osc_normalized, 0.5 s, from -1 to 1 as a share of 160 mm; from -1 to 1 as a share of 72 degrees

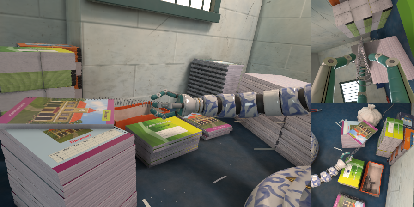R 676 42 235, 46 89 0, -65 34 -69, 37, tips 0 -27 146, 23 14 147, -22 13 147. Camera 140 490 480, 73 -61 -33, -61 -78 9

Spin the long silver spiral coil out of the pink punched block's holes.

[0.001, 0.003, -0.002, 0.325, 0.624, 0.002, 0.48, 0.000, 0.000, 0.000, 0.000, 0.000, 0.000, 0.000, 0.000, 0.000]
